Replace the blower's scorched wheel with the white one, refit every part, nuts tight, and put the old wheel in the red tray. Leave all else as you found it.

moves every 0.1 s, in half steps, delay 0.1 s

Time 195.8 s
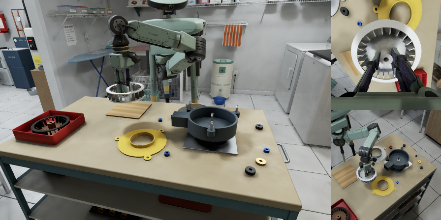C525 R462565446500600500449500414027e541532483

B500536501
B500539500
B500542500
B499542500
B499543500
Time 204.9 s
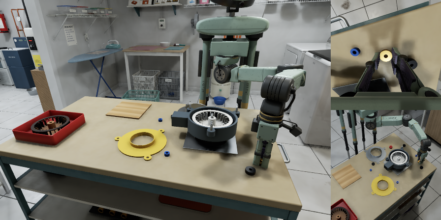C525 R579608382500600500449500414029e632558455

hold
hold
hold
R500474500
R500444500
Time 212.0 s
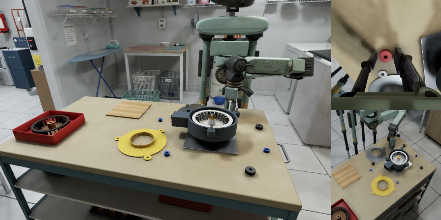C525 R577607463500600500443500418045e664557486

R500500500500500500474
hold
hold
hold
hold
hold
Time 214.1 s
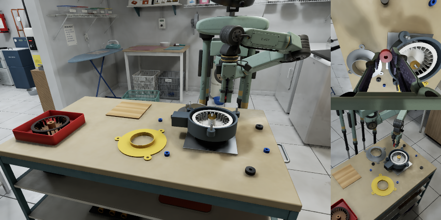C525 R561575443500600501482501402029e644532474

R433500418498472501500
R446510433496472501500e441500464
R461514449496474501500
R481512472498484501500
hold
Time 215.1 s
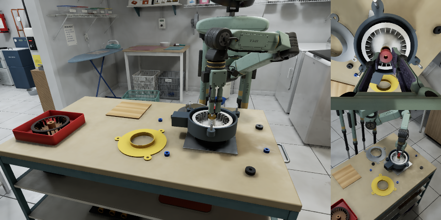C525 R545577423500600500510500401029e625529463

R500522500
R500518500
R500512500
hold
hold
R498506501501546502500
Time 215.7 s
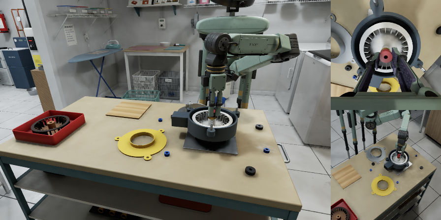C525 R545580423500600500510500401029e625530462

R498506501501592502500
R498506501500610500500
R498506501500612500500
R498506501501614502500
R498506501501610502500e500544479
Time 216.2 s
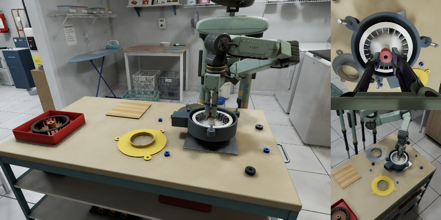C525 R545580423500600500439500420029e626537459

R498506501500610500500
R500506500500614500500e500520492
R500506500500614500500e501508497
R500506500500612500500e499510496
R500506500500612500500e500500500
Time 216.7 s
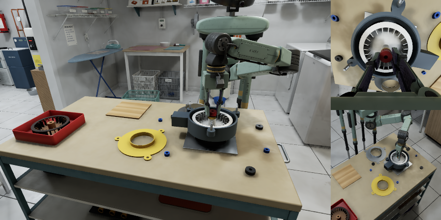C525 R545580423500600499401500512029e626544456

R499506498500614500500
R499506498500614500500e501496502
R499506498500610500500
R499506498500610500500e500500500
R497506499500612500500e500498500
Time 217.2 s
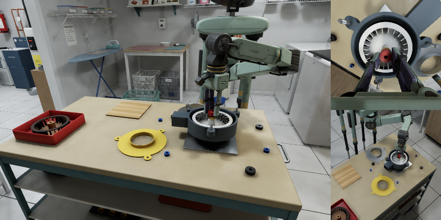C525 R545581423500600500471500596029e626544456

R497506499500612500500e499504498
R497506499500614500500e500500500
R499506498500610500500
R497506499500614500500e501498502
R497506499500612500500
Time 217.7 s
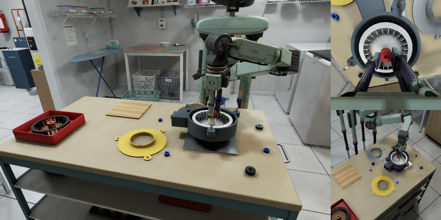C525 R545581423500600500560500580029e625545455

R497506499498610501500e500500500
R497506499498614501500e503496501
R497506499500614500500e500500500
R497506499500614500500e503500501
R497506499498614501500
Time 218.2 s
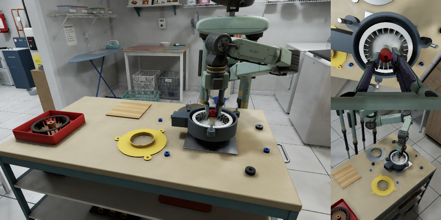C525 R545581423500600500599500489029e625544456

R497506499500614500500
R497506499500604500500
R497506499500566500500
hold
hold
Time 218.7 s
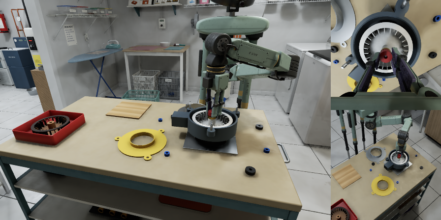C525 R545581423500600500552500415029e624549454

hold
R499500498
hold
hold
hold
R500500500
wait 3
R500500500500500500510
hold
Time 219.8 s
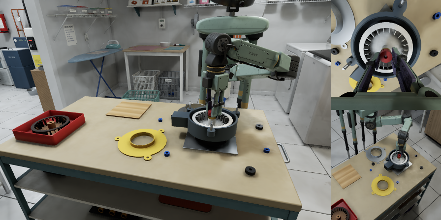C525 R545581423500600500551500414029e625549454

hold
hold
R500500500500490500500e504486505
R500502500500450500500e508458519
R498504501500410500500
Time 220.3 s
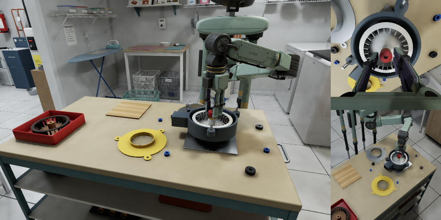C525 R545581423500600500558500418039e625548454

R500502500500392500500
R499500498499388503500
R500500500499388503500
R500500500500390500500
R500500500502392499500e498482507
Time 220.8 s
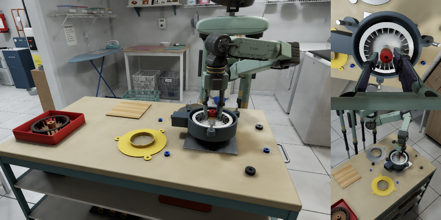C525 R545581423500600500599500516039e626536460

R500498500500390500500e501506497
R500500500500390500500e501506497
R500500500500390500500e501504497
R500500500500390500500e501498502
R500500500500390500500e502504499
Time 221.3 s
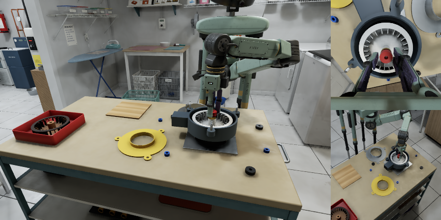C525 R545581423500600500536500593039e626536460

R500500500500388500500e500500500
R500500500500390500500e502502499
R500500500500390500500e501498502
R500500500500388500500e502502499
R500500500500388500500e501498502
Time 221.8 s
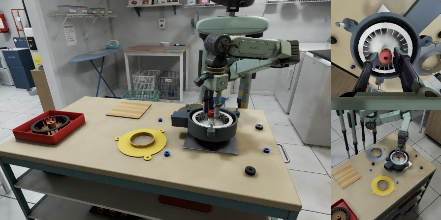C525 R545581423500600500446500584039e626536459

R500500500500392500500e500502500
R500498500500390500500e500500500
R500498500500388500500e501504497
R500500500500388500500e501498502
R500502500500390500500e500502500
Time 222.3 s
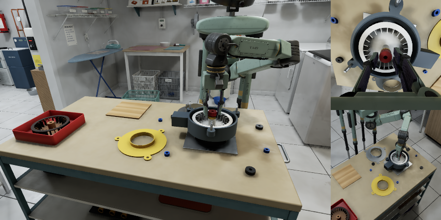C525 R545581423500600500401500486039e626536460

R500500500500388500500e500498500
R500498500500390500500e499492503
R500500500500390500500e501496502
R500500500500388500500
R500500500500390500500e499482509
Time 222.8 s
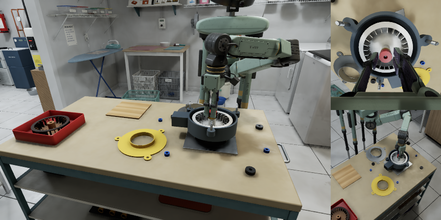C525 R545581423500600500453500412039e626535460

R500498500500398500500e501498502
R500500500501440502500
R500500500500480500500
hold
R500500500500500500500
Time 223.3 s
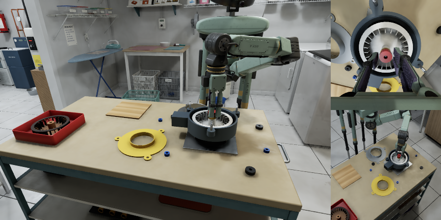C525 R545581423500600499510499400039e626533461

R500502500500500500480
R500500500
hold
hold
hold
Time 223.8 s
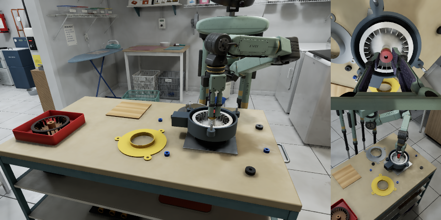C525 R545581423500600500510500400030e626533461

hold
hold
hold
R499500498500510500500
R499500498500550500500
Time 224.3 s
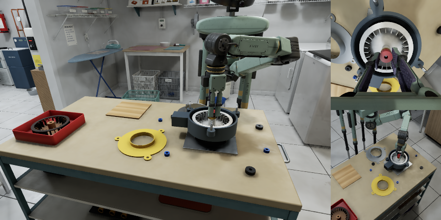C525 R545581423500600500507500400029e626533461

R499500498500592500500
R499500498500610500500e500542479
R499500498500614500500
R499500498500614500500
R499500498500614500500
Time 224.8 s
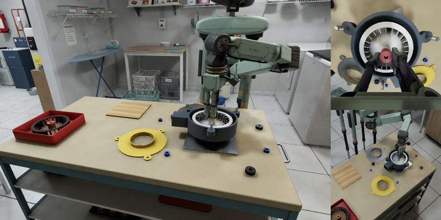C525 R545581423500600500430500428029e626541457

R499500498500614500500e499510496
R497500499500612500500
R497500499500612500500e500498500
R497500499500614500500e500496500
R497500499500610500500e500500500
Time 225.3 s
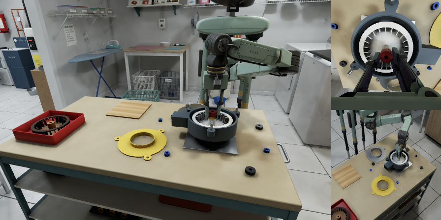C525 R545581423500600500403500526029e626544456

R497500499500612500500e498498501
R497500499500614500500
R497500499500614500500e501496502
R498500501500612500500
R498500501501614502500e501496502
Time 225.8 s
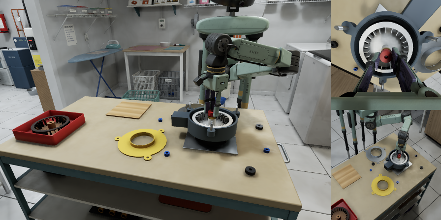C525 R545581423500600500483500599029e625545455

R498500501501612502500e501496502
R498500501500610500500e500500500
R498500501500612500500e500498500
R498500501500612500500
R498500501500612500500e501496502
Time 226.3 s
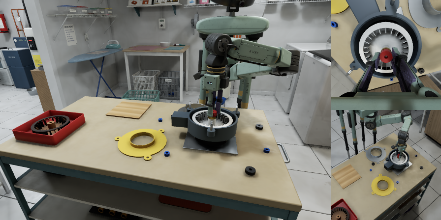C525 R545581423500600500570500571029e625544456

R498500501501612502500
R500500500500610500500e503496503
R500500500500612500500e501494504
R500500500500612500500
R500500500500610500500e500500500
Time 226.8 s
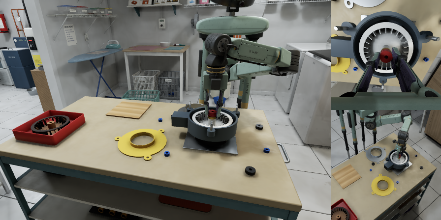C525 R545581423500600500594500466029e625545455

R500500500500612500500
R500500500500602500500e501512496
R500500500500562500500
hold
hold
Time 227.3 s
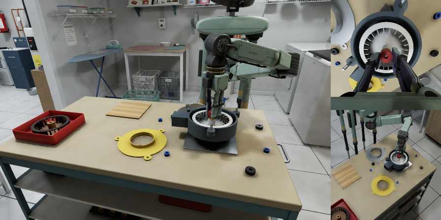C525 R545581423500600500550500414029e625547455

R499500498500500500500
hold
R499500498500500500510
hold
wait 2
R501500502500490500500
